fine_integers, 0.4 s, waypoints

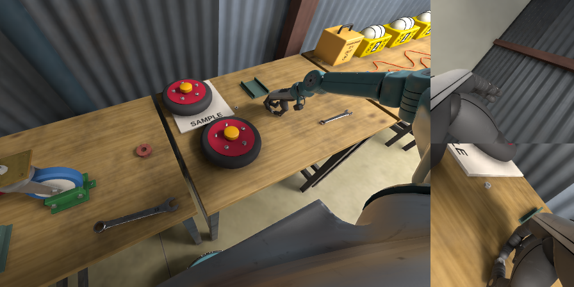R 533 -491 -3, 0 0 -100, 95 31 0, 2, tips 18 34 106, 19 57 108, 6 44 68. L 434 438 631, 100 -9 2, -8 -96 -26, 96, tips 15 12 123, 21 -106 124, 4 -106 125. Base. Head -25 54. Camera 133 -31 536, 53 -25 -81, -42 -91 0
53348,-49066,-345,-18422,-25443,33,165,1792,3381,10622,1892,5739,10787,640,4354,6774,43387,43839,63093,-20807,3644,-21543,9600,1513,1194,12311,2122,-10563,12425,408,-10616,12531,0,0,0,-4384,9407

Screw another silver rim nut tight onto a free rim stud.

53333,-48546,1258,-17709,-25996,31,21,1879,3915,10375,1954,5254,10508,639,4354,6513,43400,43824,63096,-20807,3646,-21542,9600,1512,1192,12311,2122,-10561,12426,408,-10614,12531,1,-1,0,-4380,9407
